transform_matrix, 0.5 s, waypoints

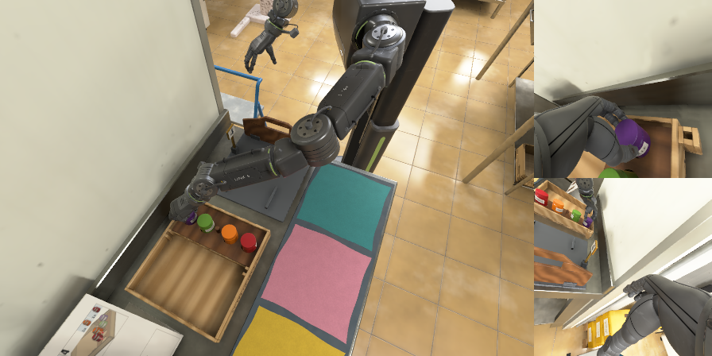R 378 -29 222, 0 0 -100, 92 39 0, 81, tips 13 -10 103, 18 89 104, 3 90 105, -11 90 102, -24 88 86. L 639 467 77, 4 -6 -100, -96 -29 -2, 35, tips 13 -17 104, 21 -65 105, 3 -64 105, -9 -36 47, -19 -35 42. Base. Camera 381 839 857, 0 -53 -85, -100 5 -3
right matrix: -0.390 0.921 0.001 0.378 0.921 0.390 -0.003 -0.029 -0.003 0.000 -1.000 0.222; gripper: 0.081; thumb: 0.013 -0.010 0.103; index: 0.018 0.089 0.104; middle: 0.003 0.090 0.105; ring: -0.011 0.090 0.102; little: -0.024 0.088 0.086
left matrix: 0.290 -0.956 0.035 0.639 -0.955 -0.292 -0.057 0.467 0.065 -0.017 -0.998 0.077; gripper: 0.035; thumb: 0.013 -0.017 0.104; index: 0.021 -0.065 0.105; middle: 0.003 -0.064 0.105; ring: -0.009 -0.036 0.047; little: -0.019 -0.035 0.042
base: 0.000 0.000 0.000

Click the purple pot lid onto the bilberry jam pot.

right matrix: -0.390 0.921 0.001 0.379 0.921 0.390 -0.003 -0.029 -0.003 0.000 -1.000 0.222
left matrix: 0.288 -0.957 0.030 0.640 -0.955 -0.290 -0.056 0.467 0.063 -0.012 -0.998 0.085; gripper: 0.020; thumb: 0.016 -0.048 0.093; index: 0.018 -0.046 0.101; middle: 0.004 -0.047 0.099
